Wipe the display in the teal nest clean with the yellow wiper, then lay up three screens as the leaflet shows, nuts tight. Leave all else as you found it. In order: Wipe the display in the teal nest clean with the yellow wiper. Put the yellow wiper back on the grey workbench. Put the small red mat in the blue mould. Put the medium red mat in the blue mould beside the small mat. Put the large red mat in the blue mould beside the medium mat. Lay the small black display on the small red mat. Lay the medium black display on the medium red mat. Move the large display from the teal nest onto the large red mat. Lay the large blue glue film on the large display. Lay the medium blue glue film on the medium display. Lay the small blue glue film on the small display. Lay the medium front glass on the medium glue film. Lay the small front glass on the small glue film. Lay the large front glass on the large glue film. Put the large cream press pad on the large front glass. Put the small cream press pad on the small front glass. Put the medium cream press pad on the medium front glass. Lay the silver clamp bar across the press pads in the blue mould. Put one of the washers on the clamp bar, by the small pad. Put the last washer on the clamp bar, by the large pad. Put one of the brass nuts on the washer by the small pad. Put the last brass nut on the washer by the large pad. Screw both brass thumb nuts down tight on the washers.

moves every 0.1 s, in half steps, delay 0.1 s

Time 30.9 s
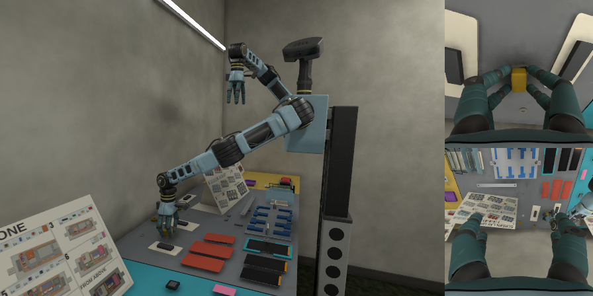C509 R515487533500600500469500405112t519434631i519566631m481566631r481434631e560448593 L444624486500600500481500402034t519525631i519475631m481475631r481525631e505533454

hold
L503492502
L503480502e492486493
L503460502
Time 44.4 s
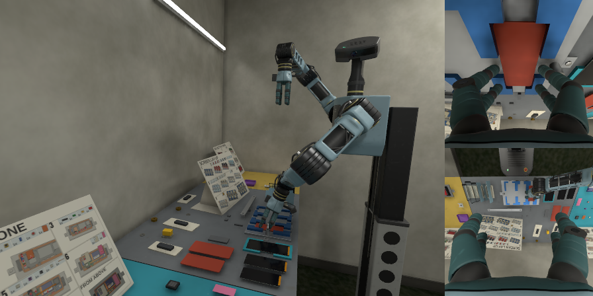C509 R567487527500600500469500405112t519434631i519566631m481566631r481434631e612448587 L550622505465593511468500405059t519537631i519462631m481463631r481537631e567538429

L500440500
L497422494t500506500i500495500m500494500r500506500
L483428478
L464444458
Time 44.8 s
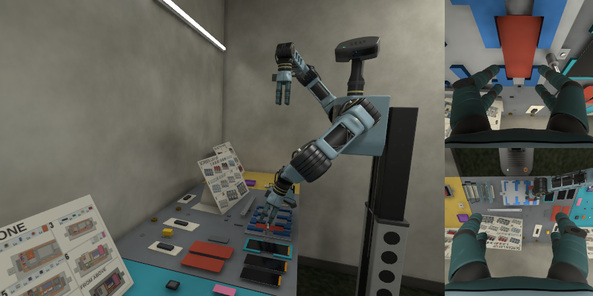C509 R567487527500600500469500405112t519434631i519566631m481566631r481434631e612448587 L549613504465593512468500405064t519540631i519460631m481461631r481540631e566534425

L443470431
L425488411
L412500397
L408504392
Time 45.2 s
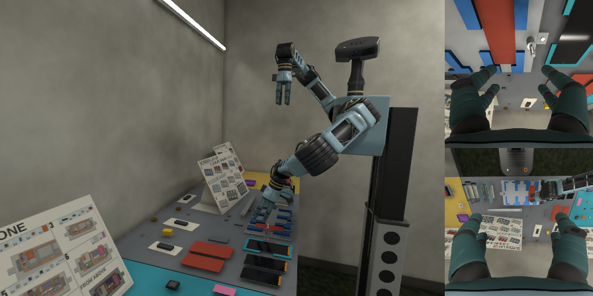C509 R567487527500600500469500405112t519434631i519566631m481566631r481434631e612448587 L538608491466593512468500405070t519543631i519457631m481457631r481543631e568526415

L407504390
L409504391500498500500
L407502390
L407502390e511468477
